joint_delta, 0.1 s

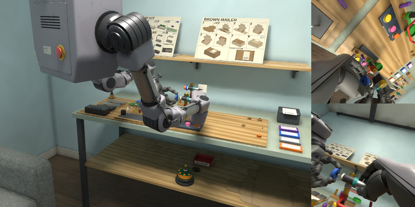R joints 22 -4 70 101 -38 -89, 670 -19 960, 63 65 -43, 45 15 88, 12, tips 15 32 124, 22 60 125, 5 57 125, -12 43 56, -28 40 50. L joints 38 0 64 52 -89 106, 644 74 960, 18 -98 0, 0 0 100, 25, tips 15 -27 124, 22 -66 125, 5 -67 125, -12 -43 56, -28 -40 51. Torso joints 591. Base. Camera -492 -821 1377, 70 65 -30, 68 -73 2

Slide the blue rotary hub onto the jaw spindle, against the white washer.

R499500501499500500488t501517495i499490497m500492497r500500500l500499501 L502494496494503501485t502484495i499508498m500509497r500500500l500501501 B500500500
